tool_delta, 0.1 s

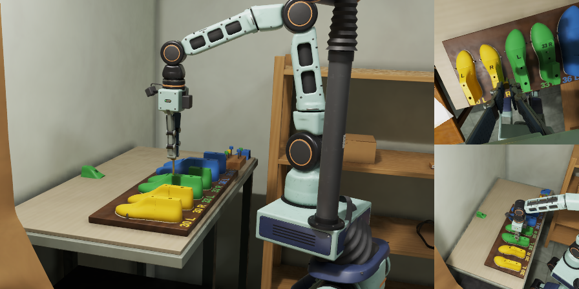R -116 321 1337, 0 100 2, 25 -2 97, 14. Base. Camera 507, 1 22 98, 100 -3 0

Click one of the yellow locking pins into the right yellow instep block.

R505468500501500500486 B500500500
